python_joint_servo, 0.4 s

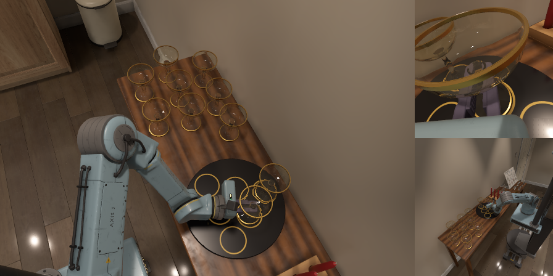R joints -68 65 -37 130 -134 65 5, 523 138 92, 90 -41 -12, -42 -91 -1, 9. Torso joints 493. Camera 248 -12 980, 25 41 -88, 90 -43 6
arm.servo_j([-1.187, 1.136, -0.644, 2.273, -2.335, 1.131, 0.084])
arm.gripper.move(0.009)
torso.move(0.493)

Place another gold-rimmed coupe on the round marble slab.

arm.servo_j([-1.168, 1.144, -0.646, 2.268, -2.346, 1.131, 0.094])
arm.gripper.move(0.000)
